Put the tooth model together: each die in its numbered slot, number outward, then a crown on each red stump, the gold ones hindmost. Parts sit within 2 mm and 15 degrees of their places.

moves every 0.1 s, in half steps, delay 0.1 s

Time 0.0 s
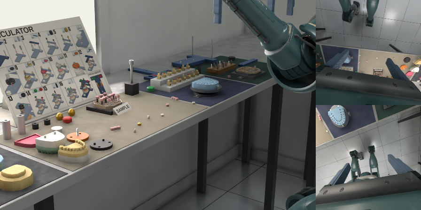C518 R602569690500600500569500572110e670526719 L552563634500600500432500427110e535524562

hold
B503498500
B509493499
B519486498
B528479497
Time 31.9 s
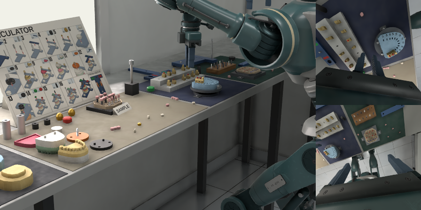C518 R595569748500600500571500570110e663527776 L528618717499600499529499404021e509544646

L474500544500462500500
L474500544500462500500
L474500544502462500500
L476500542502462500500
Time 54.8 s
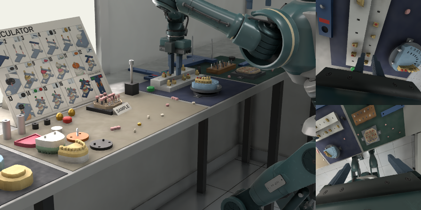C518 R595569748500600500571500570110e663526776 L515628718499600499580500440021e509546648

L500534500e490526501
L500518500e496512502
hold
hold
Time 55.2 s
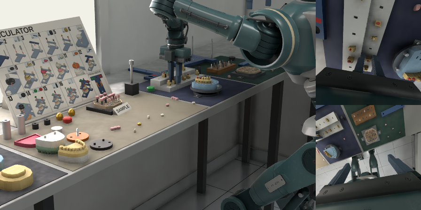C518 R595569748500600500571500570110e663527776 L515634718499600499580500439021e507551649

hold
L500500498
L502502498500498500487
hold
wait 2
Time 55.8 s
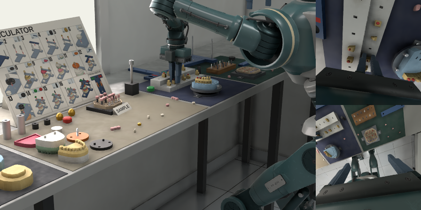C518 R595569748500600500571500570110e663527776 L515634718499600499580501440013e506551649

L500498500
L500482500
L500462500500500498504
L502442498
L509432495500502500500
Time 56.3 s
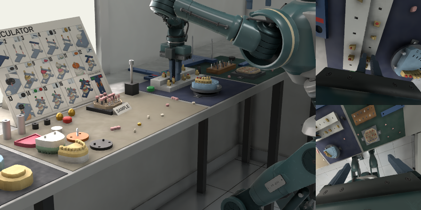C518 R595569748500600500571500570110e663527776 L516630718499600499580500440013e507550648

L536442479500506500500
L564460462500510500500
L581478449500512500500e509474467
L588488444498514500500
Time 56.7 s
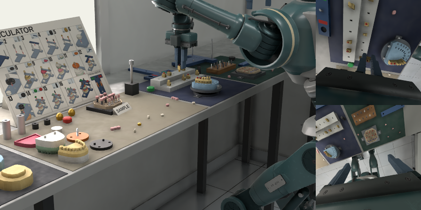C518 R595569748500600500571500570110e663527776 L522619714499600500578501437013e508545642

L592492442498514500500
L589496446498514498500
L575508453500510498500
L556522465500508498500e506492505
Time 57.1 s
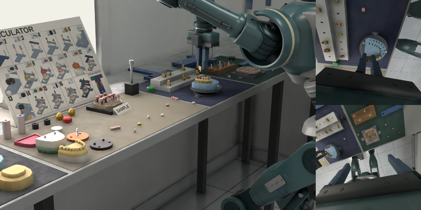C518 R595569748500600500571500570110e663527776 L541616702499600500571501429013e510541638

L532530481e503498512
L513532493
L502522500
hold
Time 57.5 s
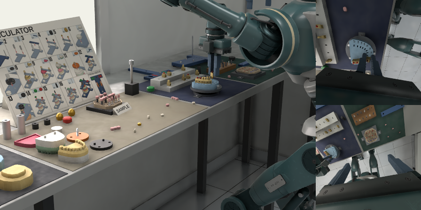C518 R595569748500600500571500570110e663527776 L549622697500600500568500427013e510540639

hold
hold
L496502498498500502500
L494506495
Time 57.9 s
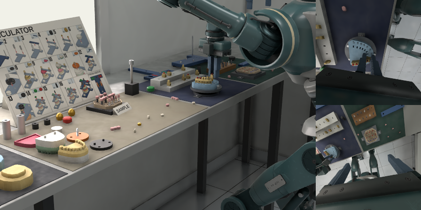C518 R595569748500600500571500570110e663527776 L549623698500600500568500427013e510541639

L496510498
L498510498
L500510500
L500510500
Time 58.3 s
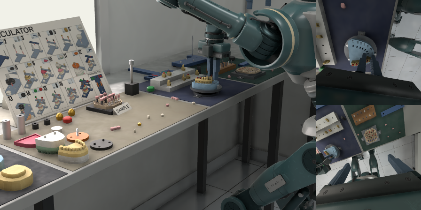C518 R595569748500600500571500570110e663527776 L548625697499600499568500427013e510542640

L500512500
L500512500
hold
hold
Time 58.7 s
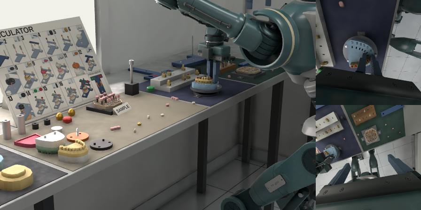C518 R595569748500600500571500570110e663527776 L548627697499600499568500427013e509543641

L500502500500500500510
L500502500500500500508
hold
hold
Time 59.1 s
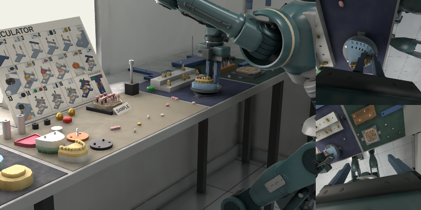C518 R595569748500600500571500570110e663527776 L548627697499600499568500427021e509543641

L500496500
L500482500
L498464504
L482456516500498500500
L465458533500496500500
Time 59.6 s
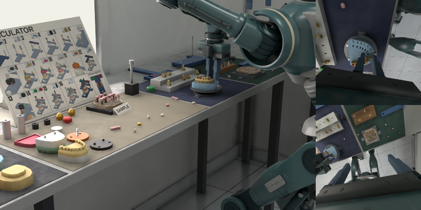C518 R595569748500600500571500570110e663527776 L548623697499600499568500427021e510541639

L443474553500492500500e501498510
L427490568500490500500e500504526
L421500573500490500500e498510538
L421500573500490500500e498514542
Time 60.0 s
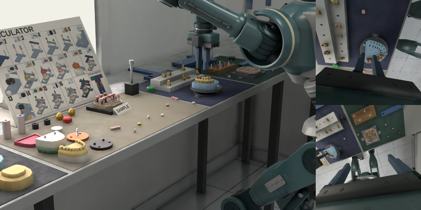C518 R595569748500600500571500570110e663527776 L537617707499600499572500431021e510541641

L419500575502490500500e500516546
L421502575502490500500e501518550
L425508569502490500500
L434520560502490502500
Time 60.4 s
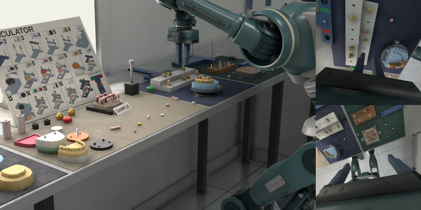C518 R595569748500600500571500570110e663527776 L520618723500600499577499436021e510544651

L458538538
L484550517
L498548504500500500500
L500538500
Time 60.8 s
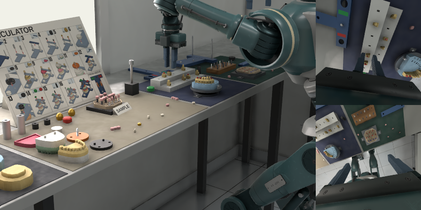C518 R595569748500600500571500570110e663527776 L511624731499600499580500439021e509550659

L500522498
hold
hold
hold
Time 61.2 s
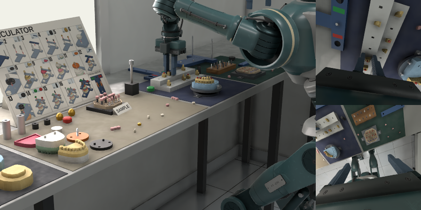C518 R595569748500600500571500570110e663527776 L511630731500600499580500439021e509553659

L500500500500500500487
hold
hold
hold
L500496500
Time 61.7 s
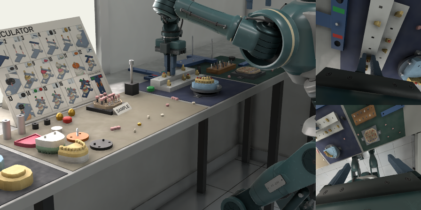C518 R595569748500600500571500570110e663527776 L511630731499600499580500439013e509553659

L500480500
L502462498500500500504
L519448486500498500500e506466480
L539446470500494500500e507458467
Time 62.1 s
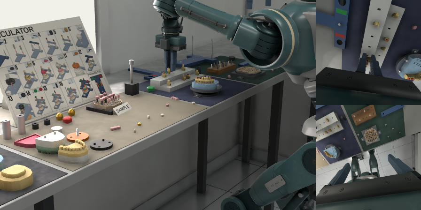C518 R595569748500600500571500570110e663527776 L512624730500600499580500440013e509551659

L561460449500492500500
L578482435500490500500
L587492430500488500500
L589494428498488500500
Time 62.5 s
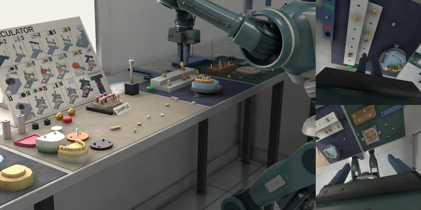C518 R595569748500600500571500570110e663527776 L525617720499600500583501445013e510543650

L589494428498488498500e510472463
L587496430498488498500
L576508439498490500500
L559522451500492500500
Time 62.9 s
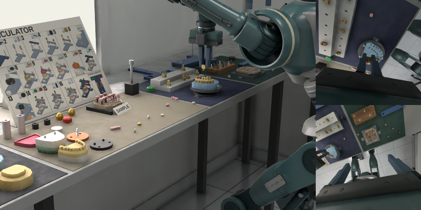C518 R595569748500600500571500570110e663527776 L544616705499600499588500452013e512538642

L533532473
L513534489
L502522498
hold
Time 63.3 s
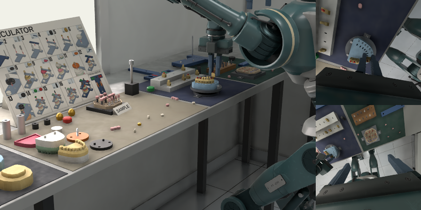C518 R595569748500600500571500570110e663527776 L550622700500600500589500454013e512538642

hold
L498504498
L496510498498500500500
L498510498
L498510500
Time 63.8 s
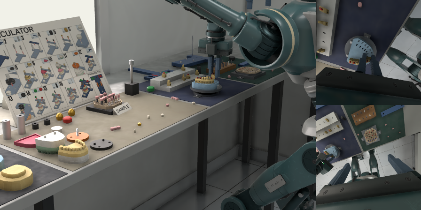C518 R595569748500600500571500570110e663527776 L549624699500600499589500454013e511539642

L500510500
L500512500
L500512500e500498504
L500510500e502498504
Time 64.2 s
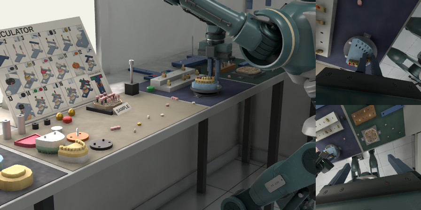C518 R595569748500600500571500570110e663527776 L549626699500600499589500454013e511540643

L500506500e502498502
hold
hold
L500504500500500500510
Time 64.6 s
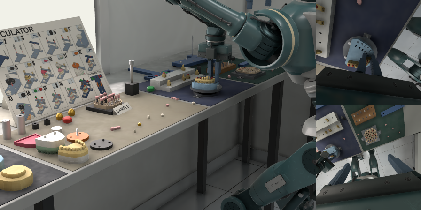C518 R595569748500600500571500570110e663527776 L549627699500600499589500454013e511539644

L500504500500500500508
hold
L500500500
L500496500
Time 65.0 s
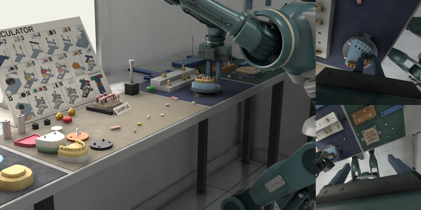C518 R595569748500600500571500570110e663527776 L549627699500600499589500454021e511540644

L500478500
L498462504
L484456523500504500500
L466462545500508500500
